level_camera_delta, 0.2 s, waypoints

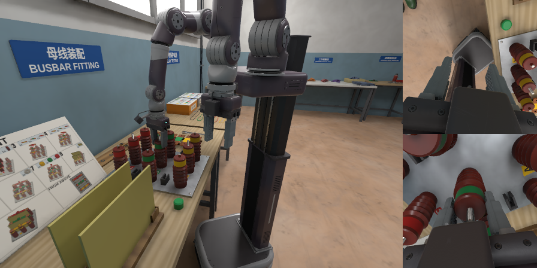R -183 367 762, 0 100 0, 84 0 -54, 47. L 50 214 472, -1 100 -1, -77 0 64, 56. Base. Camera 1351, 0 39 92, 100 -1 0

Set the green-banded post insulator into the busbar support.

R500502500500499500509 L500500500500502500500 B500500500
